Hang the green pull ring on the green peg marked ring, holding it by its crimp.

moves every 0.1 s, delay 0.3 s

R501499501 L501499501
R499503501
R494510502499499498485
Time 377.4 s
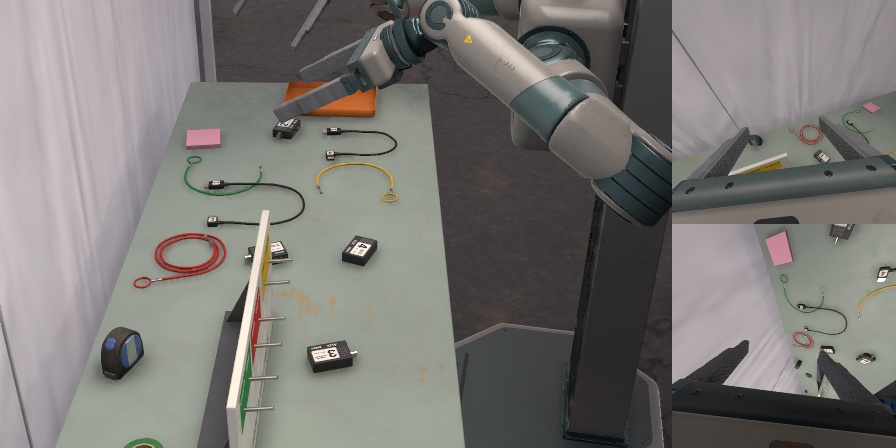C532 R459691731448566445586538465128e531704818 L479662594417551521525500597128e593660527

R484523505498498496500
R474537508497497493471
R465548510497496491500
R460556511497496490471
R457559511497495490500
R457562511497496491483
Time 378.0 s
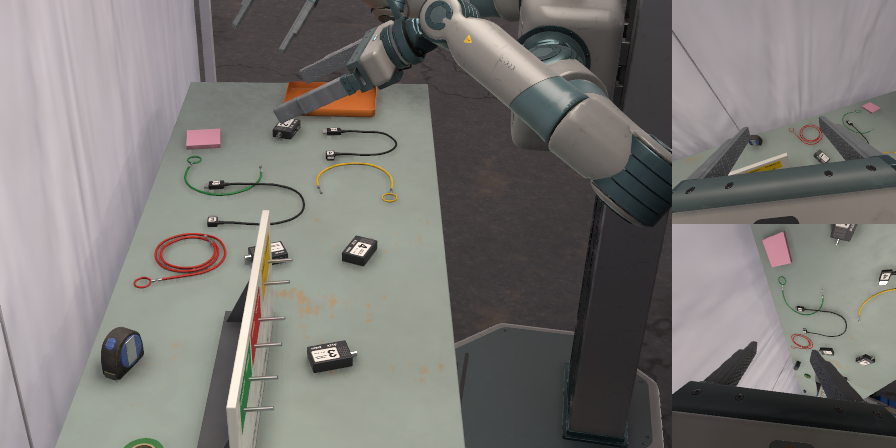C532 R456696731451566444587535466098e532707817 L479662594417551521525500597128e593660527

R457563510497496491500
R457563508498496491500
R458563504498496491500
R460564499498496490500
R465561493498497490500
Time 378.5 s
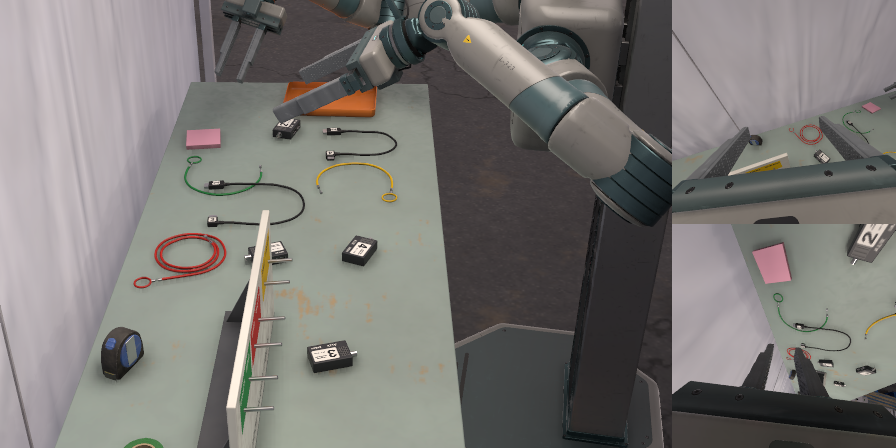C532 R439719735465570438593521471038e529714809 L479663594417551521525500597128e593660527

R471557487499497491500
R480546484500497493500
R488532484500498495500
R495519489
hold
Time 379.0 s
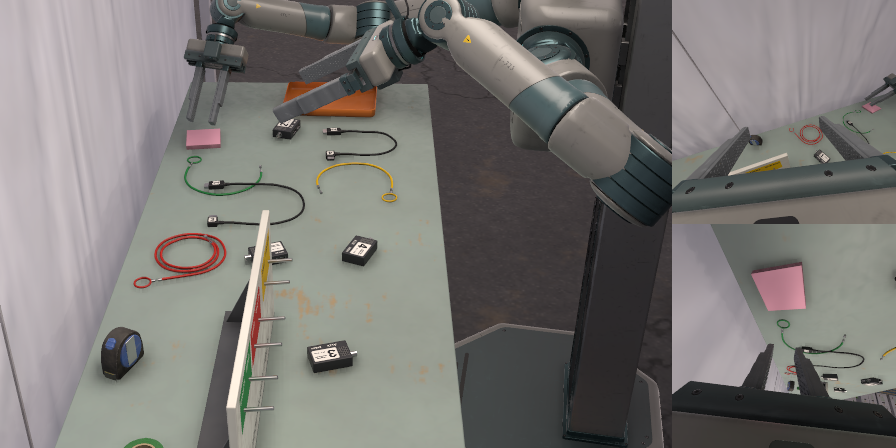C532 R421747735481571432597505477038e518713792 L479663594417551521525500597128e593660527

hold
hold
hold
hold
hold
